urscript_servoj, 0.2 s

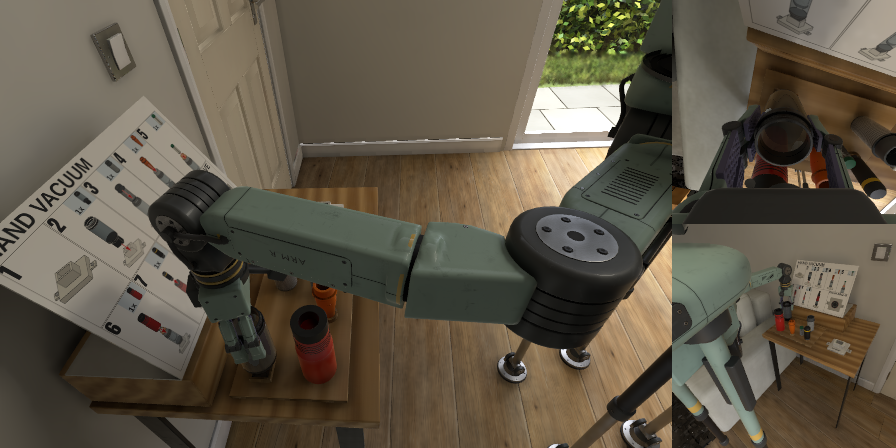R joints -37 95 90 71 85 92 146, 852 17 128, 0 0 -100, 0 -100 0, 58. Torso joints 607. Base. Camera 742 353 618, -10 -74 -67, -98 20 -8
servoj([-0.6458, 1.6620, 1.5663, 1.2342, 1.4887, 1.6054, 2.5535])
rq_move(131)
set_torso([0.607])
set_base([0.000, 0.000, 0.0000])

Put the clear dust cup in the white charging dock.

servoj([-0.6448, 1.6740, 1.5591, 1.2318, 1.4812, 1.6168, 2.5539])
rq_move(153)
